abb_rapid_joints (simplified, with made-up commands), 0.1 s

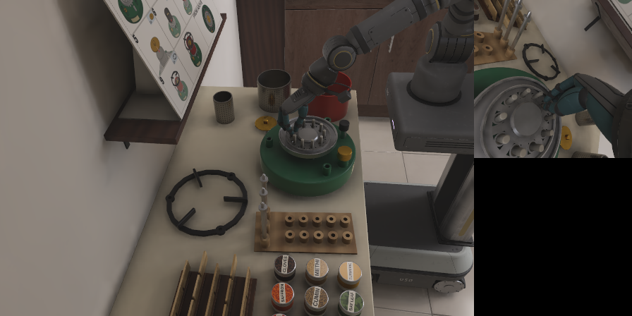R joints -88 26 -61 110 34 22 -10, 458 269 125, 0 0 -100, 94 34 0, 0, tips 13 34 105, 20 45 105, 5 47 106. Torso joints 498. Base. Camera 427 1001 775, 17 -68 -71, -98 -16 -9
MoveAbsJ [-88.0,26.3,-60.8,110.1,34.1,22.5,-10.5], v10, fine, tool0;
g_MoveTo 0.1;
Set_thumb [12.8,33.6,104.7];
Set_index [20.1,45.4,105.5];
Set_middle [5.3,47.2,105.7];
Set_torso [497.8];
Set_base [0.0,0.0,0.0];

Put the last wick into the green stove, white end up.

MoveAbsJ [-87.4,26.4,-60.0,110.3,34.5,21.9,-10.9], v40, fine, tool0;
g_MoveTo 0.0;
Set_thumb [12.7,37.6,103.6];
Set_index [20.1,44.1,105.2];
Set_middle [5.2,45.9,105.1];
Set_base [0.0,0.1,0.0];
